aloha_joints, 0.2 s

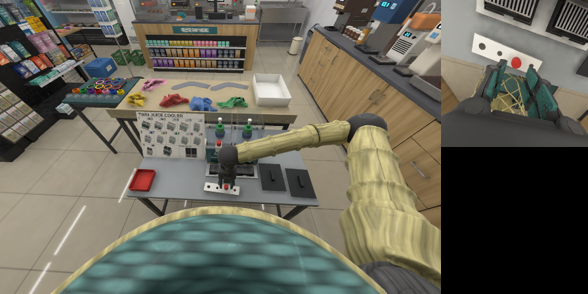R joints 83 35 73 132 -108 -79 102, 464 -20 124, 0 0 -100, -3 -100 0, 40. Torso joints 695. Base. Head 1 50. Camera 127 1 819, 64 2 -77, 3 -100 0
[1.453, 0.603, 1.277, 2.306, -1.890, -1.371, 1.775, 0.36, 0.695, 0.000, 0.000, 0.000, 0.025, 0.879]

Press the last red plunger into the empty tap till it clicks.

[1.450, 0.604, 1.270, 2.309, -1.896, -1.368, 1.779, 0.36, 0.695, 0.000, 0.000, 0.000, 0.025, 0.880]
